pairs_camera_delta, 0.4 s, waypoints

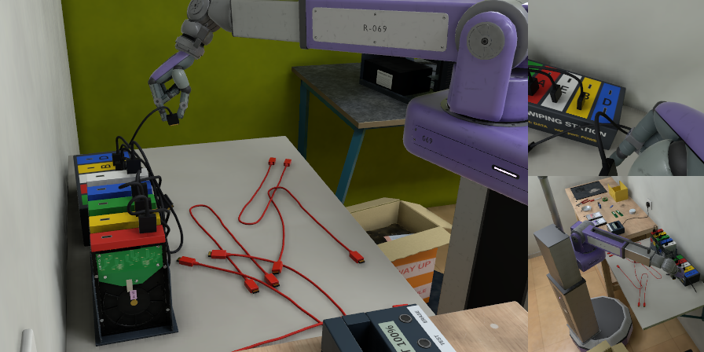R -198 -135 1319, 17 98 10, -98 18 -6, 1, tips 15 33 122, 15 66 123, 7 32 70, -8 29 64, -17 31 57. Base. Camera 604, 2 -90 -43

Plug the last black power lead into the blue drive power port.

position x=-60 y=+16 z=-37 rotation rx=-13.5 ry=-12.1 rz=+0.2 grip=-1 thumb thumb_x=+2 thumb_y=+22 thumb_z=-9 index index_x=+4 index_y=-23 index_z=-7 middle middle_x=+0 middle_y=+0 middle_z=+0 ring ring_x=+0 ring_y=+0 ring_z=-2 little little_x=+0 little_y=+0 little_z=+1 | base forward=+0 left=+0 turn_left=+0.0
